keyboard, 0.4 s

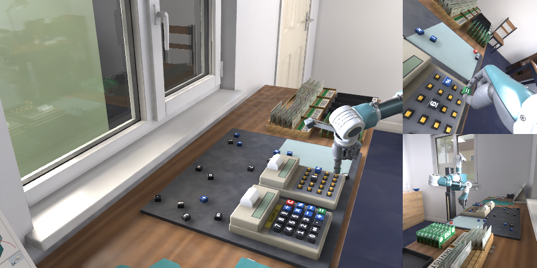R 426 582 1004, 0 100 -1, 48 1 88, 7, tips 15 31 124, 16 60 125, 7 45 63, -10 43 56, -22 42 51. Base. Camera 1413, -1 42 91, 100 1 0

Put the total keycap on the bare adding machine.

> f10 w1 i1 j1 x7
